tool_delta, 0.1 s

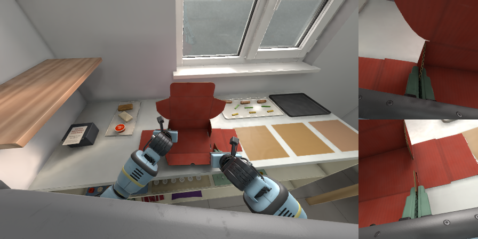R 178 515 283, -2 69 72, 100 1 1, 2. L -59 517 412, 4 61 79, 100 0 -6, 2. Base. Head 5 46. Camera 585, 0 72 69, 100 0 0

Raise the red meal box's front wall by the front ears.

R509500506499482501498 L502501493500508500499 B500500500 E500499
